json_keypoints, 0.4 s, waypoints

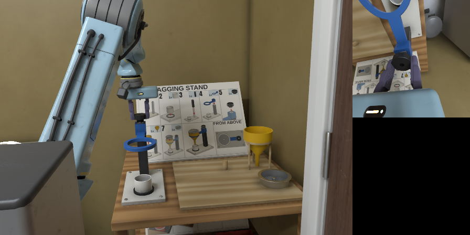R 543 -138 1062, 1 -1 -100, 1 100 -1, 34. Base. Camera -346 -194 1258, 97 -8 -23, -9 -99 -5
{"arm": {"points": [541.4, -137.0, 1181.8, 542.4, -164.7, 1061.9, 543.0, -110.8, 1061.6]}, "base": [0.0, 0.0, 0.000]}

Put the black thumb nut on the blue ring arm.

{"arm": {"points": [554.7, -143.6, 1180.7, 536.3, -158.6, 1060.9, 571.8, -130.8, 1060.5]}, "base": [0.0, 0.1, 0.000]}
